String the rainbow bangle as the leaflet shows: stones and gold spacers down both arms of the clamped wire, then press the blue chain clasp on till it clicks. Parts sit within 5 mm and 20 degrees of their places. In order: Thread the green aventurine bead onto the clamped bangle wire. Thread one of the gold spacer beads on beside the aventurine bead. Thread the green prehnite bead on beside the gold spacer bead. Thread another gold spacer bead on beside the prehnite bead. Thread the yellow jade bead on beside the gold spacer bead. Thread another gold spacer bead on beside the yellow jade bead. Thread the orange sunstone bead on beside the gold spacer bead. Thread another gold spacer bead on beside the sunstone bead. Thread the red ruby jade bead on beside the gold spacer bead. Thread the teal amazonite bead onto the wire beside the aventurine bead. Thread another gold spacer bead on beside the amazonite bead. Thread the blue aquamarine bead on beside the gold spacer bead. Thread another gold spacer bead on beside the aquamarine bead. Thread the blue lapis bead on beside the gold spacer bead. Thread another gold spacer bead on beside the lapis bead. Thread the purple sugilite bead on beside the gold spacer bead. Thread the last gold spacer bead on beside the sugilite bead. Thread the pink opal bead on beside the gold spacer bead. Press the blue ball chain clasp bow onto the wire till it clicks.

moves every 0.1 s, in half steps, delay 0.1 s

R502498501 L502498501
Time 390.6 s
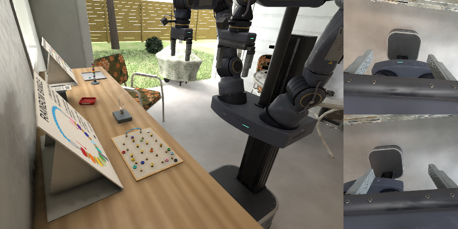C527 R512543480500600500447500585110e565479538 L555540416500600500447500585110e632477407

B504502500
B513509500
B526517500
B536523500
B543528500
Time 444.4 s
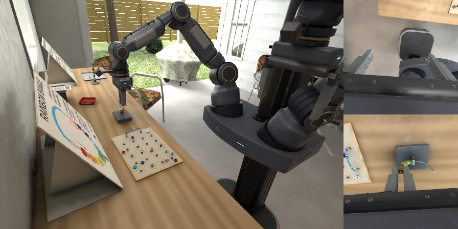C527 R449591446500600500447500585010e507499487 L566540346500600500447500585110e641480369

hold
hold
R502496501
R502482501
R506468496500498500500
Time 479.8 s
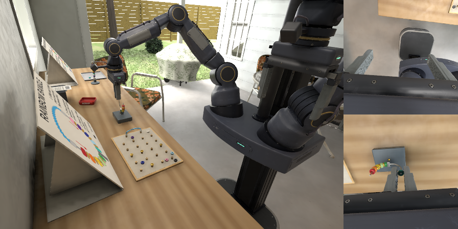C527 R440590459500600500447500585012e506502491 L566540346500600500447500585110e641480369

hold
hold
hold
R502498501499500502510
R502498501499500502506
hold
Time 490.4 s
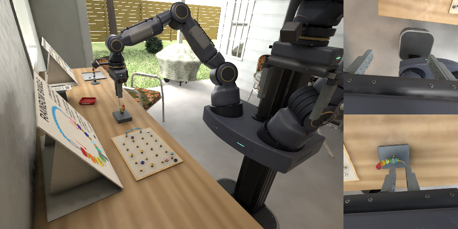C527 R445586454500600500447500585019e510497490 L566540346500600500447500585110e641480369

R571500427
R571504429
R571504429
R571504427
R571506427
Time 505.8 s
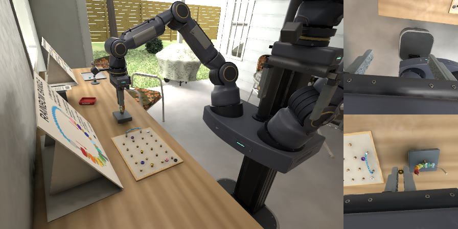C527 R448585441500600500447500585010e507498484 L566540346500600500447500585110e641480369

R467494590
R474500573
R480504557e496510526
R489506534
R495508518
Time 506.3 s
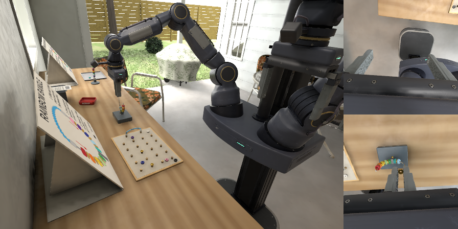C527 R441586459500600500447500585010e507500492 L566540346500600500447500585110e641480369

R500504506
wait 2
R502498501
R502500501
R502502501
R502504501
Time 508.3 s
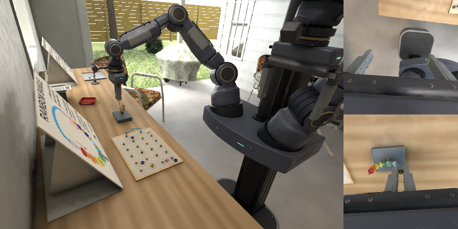C527 R441590460500600500447500585017e506501492 L566540346500600500447500585110e641480369

hold
R502490501
R502474501
R509468482
R525478452
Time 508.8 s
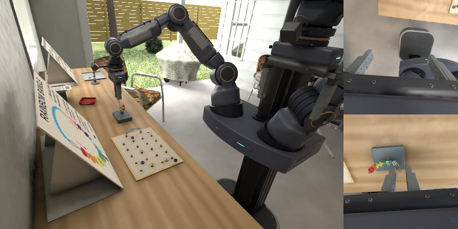C527 R441588460500600500447500585019e507501492 L566540346500600500447500585110e641480369

R538490425
R545498410
R549502401
R549504401
R548506405
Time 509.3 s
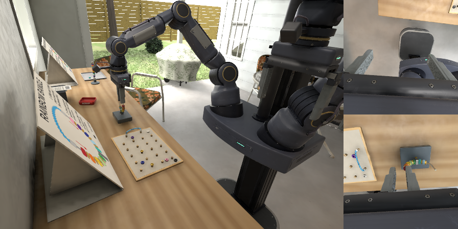C527 R450586439500600500447500585019e508498484 L566540346500600500447500585110e641480369

R548508405
R548510403
R549512401
R548514403e491518445
R548516405
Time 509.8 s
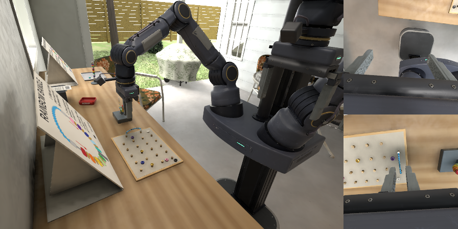C527 R464589409500600501447500585019e506500466 L566540346500600500447500585110e641480369

R545518406
R548522405
R546528408
R541534417
R532538433
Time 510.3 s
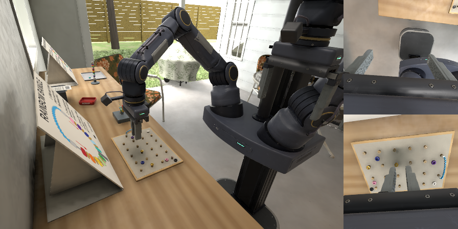C527 R477596383500600501447500585019e506508447 L566540346500600500447500585110e641480369

R522536455
R515532472
R508522490
R503512499
R502504501
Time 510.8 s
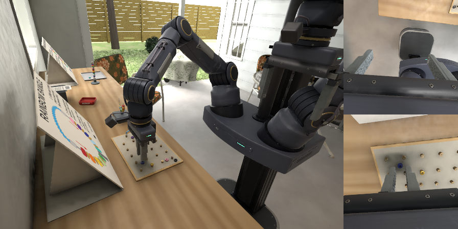C527 R481604374500600500447500585019e506512440 L566540346500600500447500585110e641480369

hold
hold
hold
R499510502
R499522502
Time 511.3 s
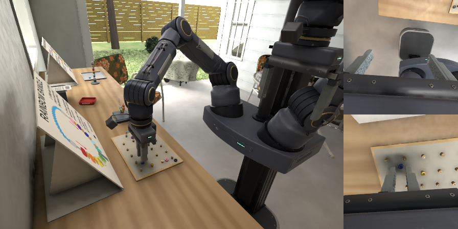C527 R481606374500600500447500585019e506513440 L566540346500600500447500585110e641480369

R501524503
R501518503
R501514503
R501508503
R501502503
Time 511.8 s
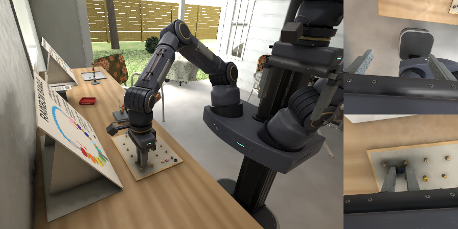C527 R481611374500600500447500585019e505515439 L566540346500600500447500585110e641480369

hold
R499498502499500502481
hold
R502498501
hold
hold
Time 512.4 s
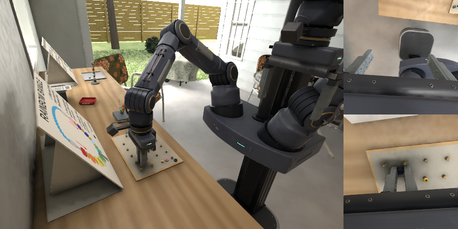C527 R481611374500600500447500585012e505515439 L566540346500600500447500585110e641480369

hold
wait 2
R501482503
R500464506
R491448522e497478529
R481442544
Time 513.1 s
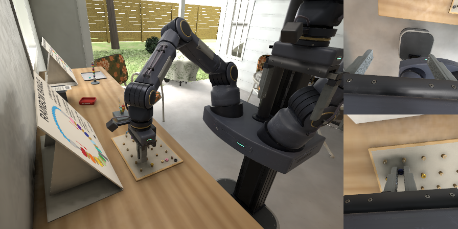C527 R481606375500600500447500585012e506513440 L566540346500600500447500585110e641480369

R469446569
R462454586501500498500
R458462593
R456468597
R455472600
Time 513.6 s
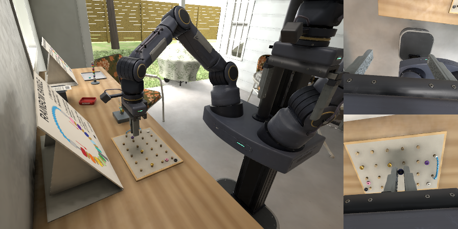C527 R470592398500600500447500585012e506502461 L566540346500600500447500585110e641480369

R455476600
R454478602
R455480600
R455484599
R455486600e502498555
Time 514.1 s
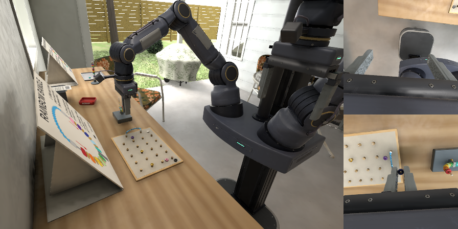C527 R457587425500600500447500585012e507498477 L566540346500600500447500585110e641480369

R455486600
R455488600
R457494595
R460496587
R468500571
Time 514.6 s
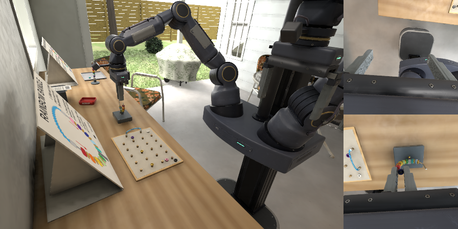C527 R445585452500600500447500585012e508499489 L566540346500600500447500585110e641480369

R478504552
R487506534
R493508519
hold
R501500503
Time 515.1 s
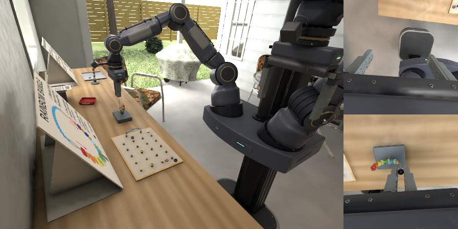C527 R441586460500600500447500585012e507500491 L566540346500600500447500585110e641480369

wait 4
R503498499
R503498497
hold
hold
hold
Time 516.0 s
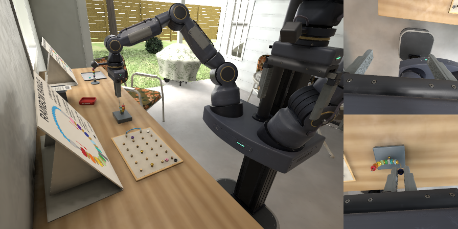C527 R441586460500600500447500585012e507500491 L566540346500600500447500585110e641480369

R502502501
R502506501
R502508501
R502510501
R502512501
R502514501
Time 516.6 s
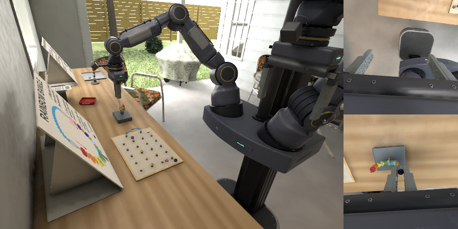C527 R441589460500600500447500585012e506501491 L566540346500600500447500585110e641480369

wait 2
R502498501
hold
R502498501500500500510
R502498501500500500506
hold
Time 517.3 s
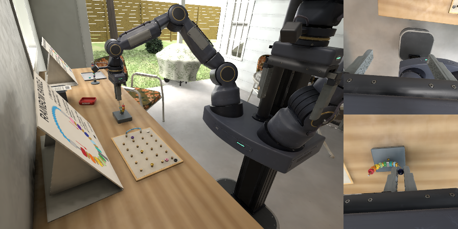C527 R441590460500600500447500585012e506501491 L566540346500600500447500585110e641480369

hold
R502496501
R503482499
R507468494
R520472469
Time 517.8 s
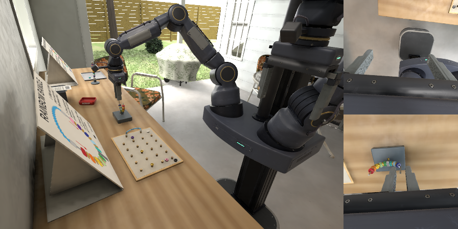C527 R441588459500600500447500585018e507500491 L566540346500600500447500585110e641480369

R534484440
R545496417
R551502406e501494470
R553504402e498498467
R552506404
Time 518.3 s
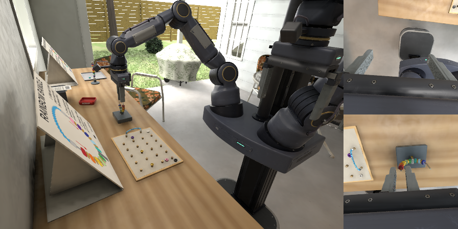C527 R451586440500600500447500585018e508498484 L566540346500600500447500585110e641480369

R551510406
R552514404
R551516406
R552518409
R551522408
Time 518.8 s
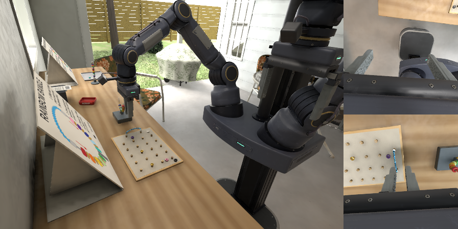C527 R464589416500600501447500585018e507498472 L566540346500600500447500585110e641480369

R551526408
R548532416
R542536426e491528445
R530540445
R520538465
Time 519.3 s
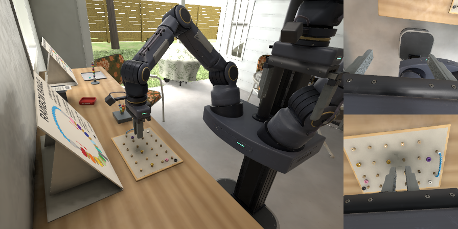C527 R476597392500600501447500585018e506504456 L566540346500600500447500585110e641480369

R510528485
R506520496
R502508501
hold
hold
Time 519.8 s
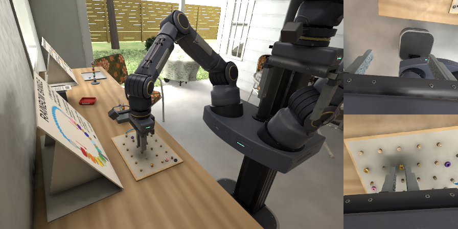C527 R479605387500600500447500585018e504508450 L566540346500600500447500585110e641480369

hold
hold
hold
R499498504
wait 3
R502508501
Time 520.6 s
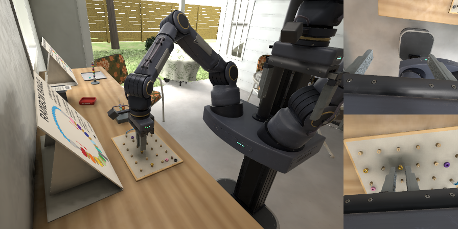C527 R479605387500600500447500585018e504508451 L566540346500600500447500585110e641480369

R501516503
R501516503
R502512501
R502510501
R501506503
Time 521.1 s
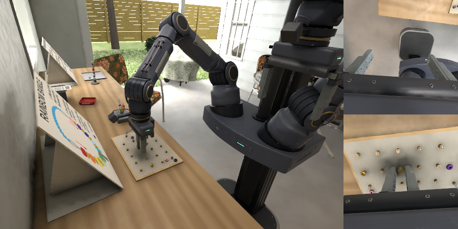C527 R479608387500600500447500585018e503509449 L566540346500600500447500585110e641480369

hold
hold
R500498500500500500482
hold
hold
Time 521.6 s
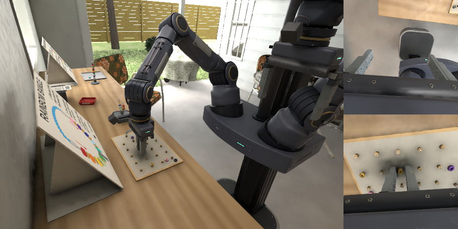C527 R478609387500600500447500585011e503510449 L566540346500600500447500585110e641480369

R501500503
hold
hold
R501486503
R500472506
R492454521
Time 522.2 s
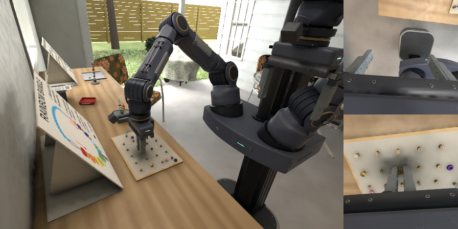C527 R478606388500600500447500585010e504508450 L566540346500600500447500585110e641480369

R482442540
R468444565
R457450582
R454460592500500500500
R452466595
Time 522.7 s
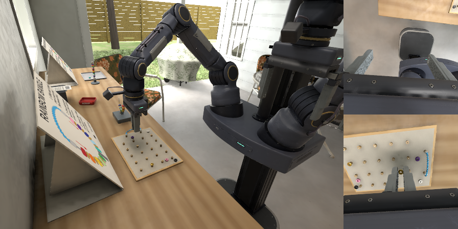C527 R469593405500600500447500585010e506500466 L566540346500600500447500585110e641480369

R452472595
R450476596e502494561
R450480596
R449480598
R452482595
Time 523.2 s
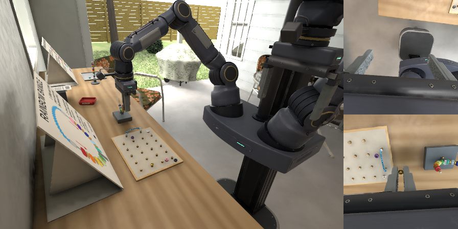C527 R455586432500600500447500585010e508498481 L566540346500600500447500585110e641480369

R452486597
R455492590
R459496583
R468500567
R473502552
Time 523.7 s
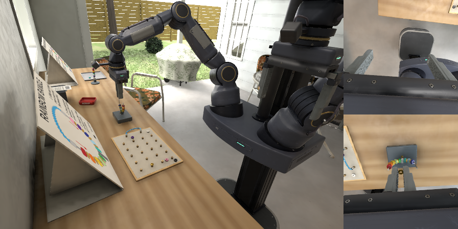C527 R444585454500600500447500585010e508498489 L566540346500600500447500585110e641480369

R486506531
R494508517
hold
R501500503
hold
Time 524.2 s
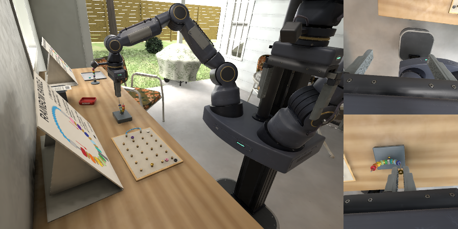C527 R441586460500600500447500585010e507500491 L566540346500600500447500585110e641480369

hold
hold
hold
R503498499
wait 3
R503502499
R503506499
R503510499
R502510501
R502512501
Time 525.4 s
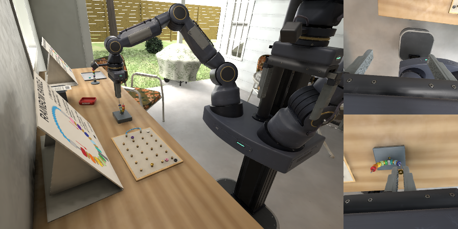C527 R441588459500600500447500585010e506501491 L566540346500600500447500585110e641480369

R502512501
R502508501
hold
hold
hold
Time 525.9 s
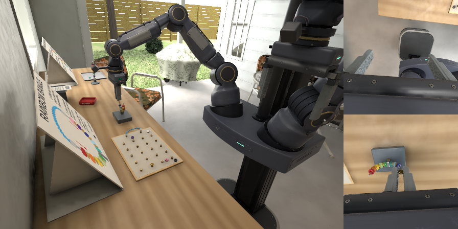C527 R441590459500600500447500585010e506501491 L566540346500600500447500585110e641480369

R502498501500500500510
R502498501500500500509
hold
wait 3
R502490501
R502474501
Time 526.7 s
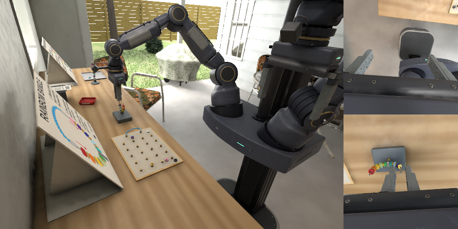C527 R441590459500600500447500585019e506501491 L566540346500600500447500585110e641480369

R509468488500492500500
R519476467500478500500
R528486449500468500500
R535496436500464500500
R537504431500464500500e497502486
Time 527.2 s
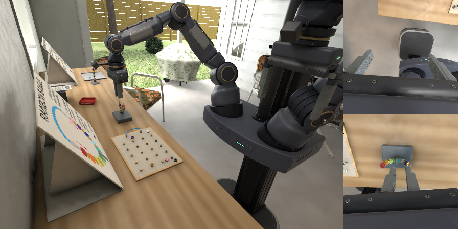C527 R444585453500600500435500576019e508499490 L566540346500600500447500585110e641480369

R537508431500466500500
R537512431500466500500
R537514433500466500500
R537518433498466499500
R535520432498466499500
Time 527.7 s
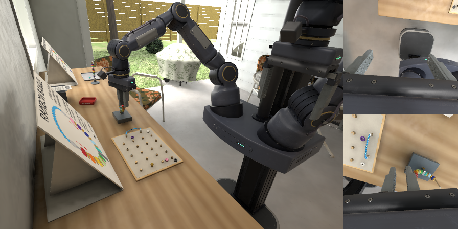C527 R455588432500600500412500547019e506500482 L566540346500600500447500585110e641480369

R536524435500466500500
R536528435499464502500
R532534439499464502500
R528538449500466500500
R521538461500466500500
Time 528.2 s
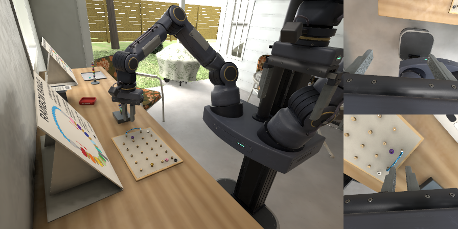C527 R463597414500600500401500516019e501505473 L566540346500600500447500585110e641480369

R516534476498464499500
R509528488498466499500
R503518497500466500500
R503510499500472500500
hold
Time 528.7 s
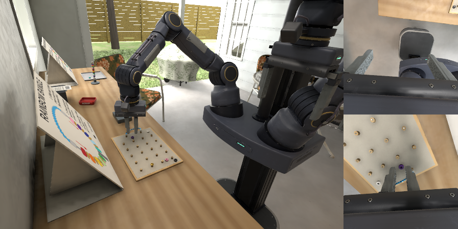C527 R466604409500600500401500483019e498509471 L566540346500600500447500585110e641480369

hold
hold
R502510501499502502500
R502522501500506500500e490514498
R500524500500504500500
